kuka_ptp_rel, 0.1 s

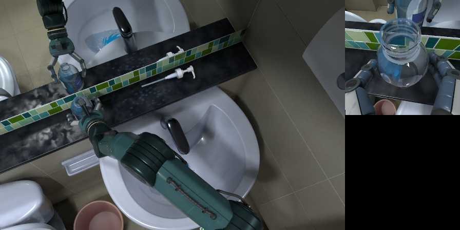R joints 66 -50 67 82 35 -28 69, 627 -343 940, 66 -48 -58, -58 -81 0, 78, tips 0 -47 122, 10 46 123, -10 46 123. Torso joints 774. Camera 263 -39 1947, 8 -36 -93, -94 -34 5

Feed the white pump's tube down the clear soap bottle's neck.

PTP_REL {A1 0.30, A2 -0.50, A3 -0.53, A4 0.78, A5 0.05, A6 -0.26, A7 0.14}
GRIP(79.2)
